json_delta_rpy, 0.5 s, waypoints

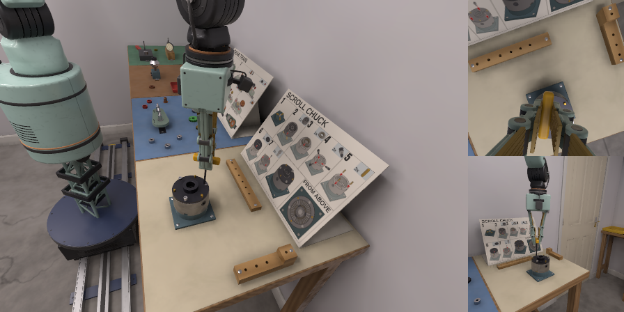R -219 -766 1049, 0 0 -100, -99 -15 0, 14. Base. Camera -640 -920 1419, 77 15 -62, 27 -96 9

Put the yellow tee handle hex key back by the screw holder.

{"arm": {"position": {"x": -0.2, "y": 0.0, "z": -1.0}, "rotation": {"roll": -0.1, "pitch": 0.0, "yaw": -16.7}, "grip": 0.06}, "base": {"forward": 0.1, "left": 0.1, "turn_left": 0.0}}
